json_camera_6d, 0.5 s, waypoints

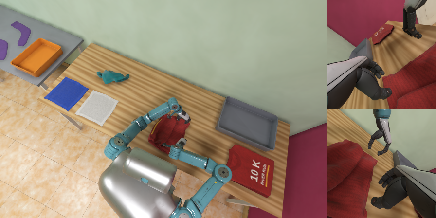R 115 267 1196, -8 44 90, 68 -64 37, 42, tips 16 18 124, 21 75 125, 4 75 126. L 147 93 1291, -8 44 89, -95 -30 6, 41, tips 15 -19 124, 21 -75 125, 4 -75 125. Base. Camera 1296, 8 -44 -90
{"right": {"position": [0.115, 0.267, 1.196], "rotation": [-0.732, -0.635, 0.249, 0.678, -0.637, 0.368], "gripper": 0.042, "thumb": [0.016, 0.018, 0.124], "index": [0.021, 0.075, 0.125], "middle": [0.004, 0.075, 0.126]}, "left": {"position": [0.147, 0.093, 1.291], "rotation": [-0.289, 0.848, -0.444, -0.954, -0.295, 0.056], "gripper": 0.041, "thumb": [0.015, -0.019, 0.124], "index": [0.021, -0.075, 0.125], "middle": [0.004, -0.075, 0.125]}, "base": [0.000, 0.000, 0.000]}

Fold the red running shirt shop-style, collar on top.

{"right": {"position": [0.117, 0.275, 1.187], "rotation": [-0.983, -0.182, 0.004, 0.164, -0.880, 0.446], "gripper": 0.042, "thumb": [0.015, 0.017, 0.124], "index": [0.021, 0.075, 0.125], "middle": [0.004, 0.075, 0.125]}, "left": {"position": [0.171, 0.101, 1.287], "rotation": [-0.328, 0.834, -0.443, -0.941, -0.329, 0.077], "gripper": 0.042, "thumb": [0.015, -0.019, 0.124], "index": [0.021, -0.076, 0.125], "middle": [0.004, -0.075, 0.125]}, "base": [0.000, 0.000, 0.000]}
